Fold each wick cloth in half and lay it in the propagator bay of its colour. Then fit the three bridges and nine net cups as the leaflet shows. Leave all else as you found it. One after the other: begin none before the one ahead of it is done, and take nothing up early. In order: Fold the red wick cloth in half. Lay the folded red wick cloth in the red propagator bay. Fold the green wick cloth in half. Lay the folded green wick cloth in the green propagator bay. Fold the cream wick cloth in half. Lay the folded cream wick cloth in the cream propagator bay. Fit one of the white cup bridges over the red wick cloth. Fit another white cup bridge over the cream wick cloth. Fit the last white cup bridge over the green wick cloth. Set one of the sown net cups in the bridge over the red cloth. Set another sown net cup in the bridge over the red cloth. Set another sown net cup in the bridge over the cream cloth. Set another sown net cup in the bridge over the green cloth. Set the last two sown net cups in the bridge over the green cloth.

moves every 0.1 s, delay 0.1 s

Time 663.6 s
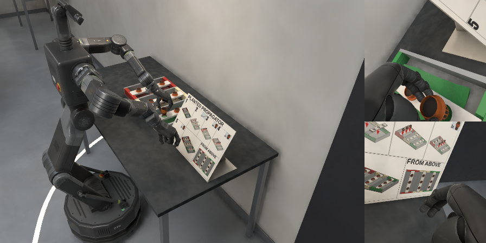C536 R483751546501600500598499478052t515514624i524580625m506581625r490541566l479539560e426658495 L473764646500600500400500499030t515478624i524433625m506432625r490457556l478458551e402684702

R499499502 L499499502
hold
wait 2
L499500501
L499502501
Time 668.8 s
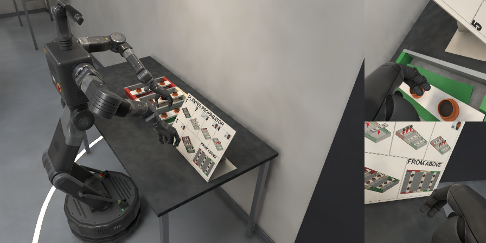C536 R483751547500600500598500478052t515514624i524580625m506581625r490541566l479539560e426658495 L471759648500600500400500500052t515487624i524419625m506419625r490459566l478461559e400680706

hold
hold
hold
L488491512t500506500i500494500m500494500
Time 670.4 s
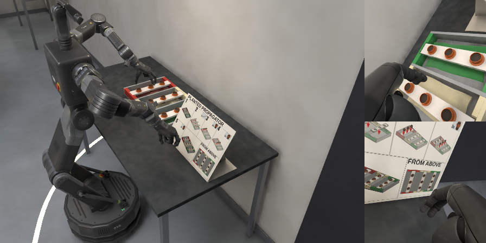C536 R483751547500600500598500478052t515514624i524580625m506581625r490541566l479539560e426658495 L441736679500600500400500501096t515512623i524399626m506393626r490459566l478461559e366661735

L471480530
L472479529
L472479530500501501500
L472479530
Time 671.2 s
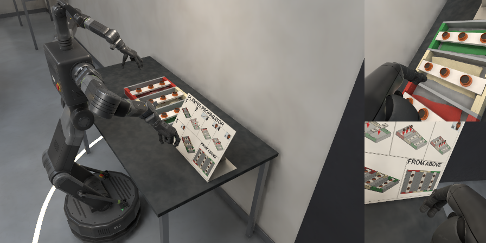C536 R483751547501600500598499478052t515514624i524580625m506581625r490541566l479539560e426658495 L419720703501600500400501503096t515512623i524399626m506393626r490459566l478461559e327655742

L472480529e456510494
L474481528
L476483526500501500500
L481485522
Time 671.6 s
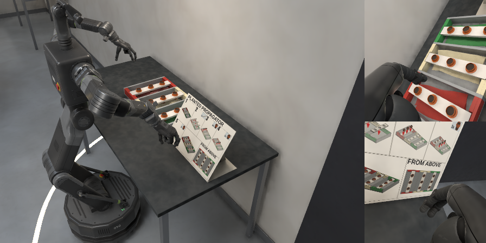C536 R483751547501600500598499478052t515514624i524580625m506581625r490541566l479539560e426658495 L408712714500600500400500504096t515512623i524399626m506393626r490459566l478461559e309659740

L486489517
L493494509
hold
hold
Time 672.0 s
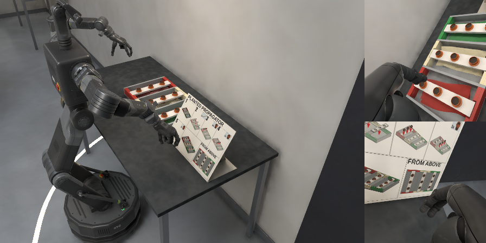C536 R483750547501600500598499478052t515514624i524580625m506581625r490541566l479539560e426658495 L402708720501600500400501505096t515512623i524399626m506393626r490459566l478461559e301664738

hold
hold
hold
L501500502
hold
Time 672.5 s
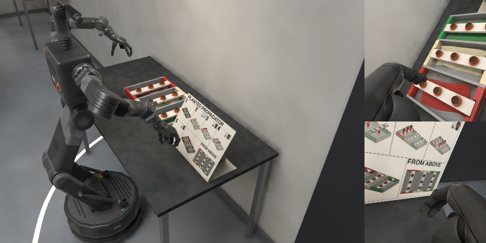C536 R483751547501600500598499478052t515514624i524580625m506581625r490541566l479539560e426658495 L402708720500600500400500504096t515512623i524399626m506393626r490459566l478461559e301664738

L501500501
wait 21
Rt500498500i500502500m500501500
Rt500492500i500508500m500507500
Rt500487500i500513500m500512500
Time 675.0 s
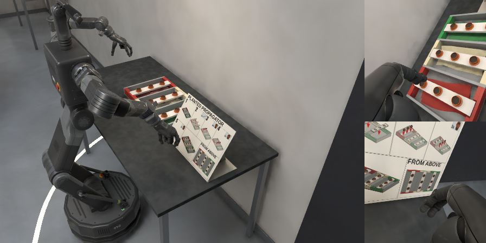C536 R483751547501600500598499478053t515513624i524581625m506581625r490541566l479539560e426658495 L402708721500600500400500504096t515512623i524399626m506393626r490459566l478461559e301664738

Rt500483500i500516500m500517500
Rt501482499i500517499m500518500
Rt501486498i500513499m500514500
hold
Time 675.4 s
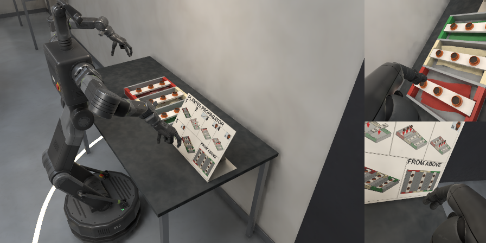C536 R483751547501600500598499478093t515493624i524601625m506601625r490541566l479539560e426658495 L402708721500600500400500504096t515512623i524399626m506393626r490459566l478461559e301664738

Rt500497499
Rm500501500
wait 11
R501499500
hold
hold
R501500501
hold
hold
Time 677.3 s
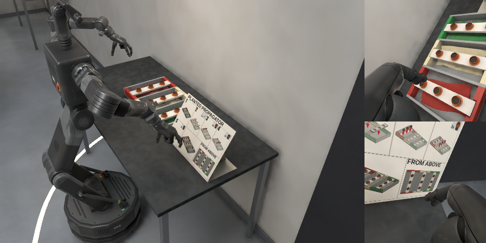C536 R483751547501600500598499478096t515488623i524606624m506606625r490541566l479539560e426658495 L402708721500600500400500504096t515512623i524399626m506393626r490459566l478461559e301664738

hold
hold
hold
hold
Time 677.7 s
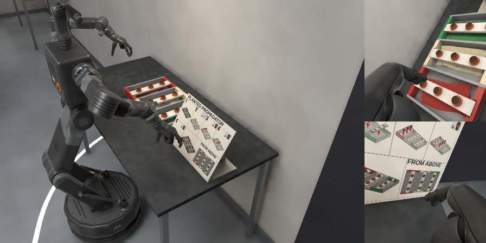C536 R483751547501600500598499478096t515488623i524606624m506606625r490541566l479539560e426658495 L402708721500600500400500504096t515512623i524399626m506393626r490459566l478461559e301664738

hold
hold
hold
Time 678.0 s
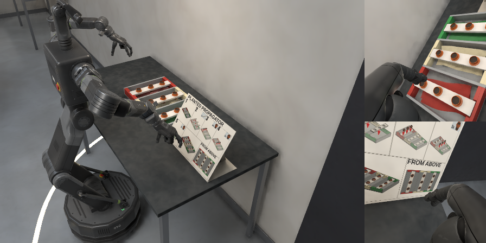C536 R483751547501600500598499478096t515488623i524606624m506606625r490541566l479539560e426658495 L402708721500600500400500504096t515512623i524399626m506393626r490459566l478461559e301664738

hold
hold
hold
hold
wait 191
done
